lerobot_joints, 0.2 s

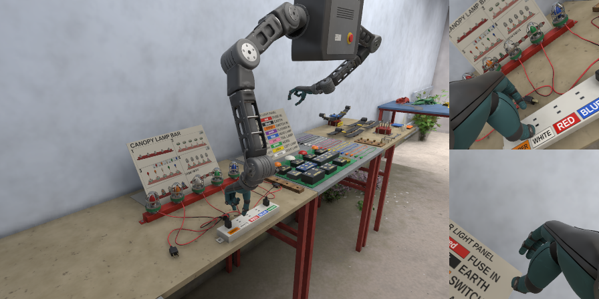R joints -35 82 -37 135 -71 -55 122, 318 -272 326, 57 10 -82, 80 15 58, 42, tips 15 18 124, 24 75 126, 6 75 125, -10 40 66. L joints -21 68 -96 62 89 62 8, -64 594 77, -1 0 -100, -100 -1 1, 18, tips 14 -23 125, 15 -70 126, 7 -43 74, -10 -40 66. Torso joints 670. Base. Camera -654 1177 588, 71 -63 -32, -67 -74 -2
{"right_j1.pos": -35.4, "right_j2.pos": 82.1, "right_j3.pos": -36.6, "right_j4.pos": 134.6, "right_j5.pos": -70.8, "right_j6.pos": -55.2, "right_j7.pos": 122.3, "right_grip.pos": 44, "right_thumb_x.pos": 15.1, "right_thumb_y.pos": 18.0, "right_thumb_z.pos": 124.5, "right_index_x.pos": 23.5, "right_index_y.pos": 75.1, "right_index_z.pos": 125.8, "right_middle_x.pos": 6.4, "right_middle_y.pos": 75.1, "right_middle_z.pos": 124.8, "right_ring_x.pos": -9.8, "right_ring_y.pos": 40.1, "right_ring_z.pos": 65.9, "left_j1.pos": -20.9, "left_j2.pos": 68.1, "left_j3.pos": -95.6, "left_j4.pos": 61.7, "left_j5.pos": 89.1, "left_j6.pos": 62.3, "left_j7.pos": 7.7, "left_grip.pos": 19, "left_thumb_x.pos": 14.3, "left_thumb_y.pos": -23.2, "left_thumb_z.pos": 124.6, "left_index_x.pos": 15.4, "left_index_y.pos": -70.3, "left_index_z.pos": 125.5, "left_middle_x.pos": 6.6, "left_middle_y.pos": -43.2, "left_middle_z.pos": 73.7, "left_ring_x.pos": -9.8, "left_ring_y.pos": -40.4, "left_ring_z.pos": 65.6, "t1.pos": 670.1, "forward.pos": 0.0, "left.pos": 0.0, "turn_left.pos": 0.0}

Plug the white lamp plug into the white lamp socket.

{"right_j1.pos": -35.4, "right_j2.pos": 82.0, "right_j3.pos": -36.6, "right_j4.pos": 134.5, "right_j5.pos": -70.8, "right_j6.pos": -55.1, "right_j7.pos": 122.3, "right_grip.pos": 43, "right_thumb_x.pos": 14.9, "right_thumb_y.pos": 17.7, "right_thumb_z.pos": 124.5, "right_index_x.pos": 23.5, "right_index_y.pos": 75.1, "right_index_z.pos": 125.8, "right_middle_x.pos": 6.4, "right_middle_y.pos": 75.0, "right_middle_z.pos": 124.8, "right_ring_x.pos": -9.9, "right_ring_y.pos": 40.3, "right_ring_z.pos": 65.7, "left_j1.pos": -21.0, "left_j2.pos": 68.5, "left_j3.pos": -95.6, "left_j4.pos": 62.2, "left_j5.pos": 89.2, "left_j6.pos": 62.4, "left_j7.pos": 7.5, "left_grip.pos": 26, "left_thumb_x.pos": 15.3, "left_thumb_y.pos": -17.2, "left_thumb_z.pos": 124.6, "left_index_x.pos": 15.4, "left_index_y.pos": -76.3, "left_index_z.pos": 125.5, "left_middle_x.pos": 6.6, "left_middle_y.pos": -43.4, "left_middle_z.pos": 74.2, "left_ring_x.pos": -9.8, "left_ring_y.pos": -40.4, "left_ring_z.pos": 65.6, "t1.pos": 670.2, "forward.pos": 0.0, "left.pos": 0.0, "turn_left.pos": 0.0}
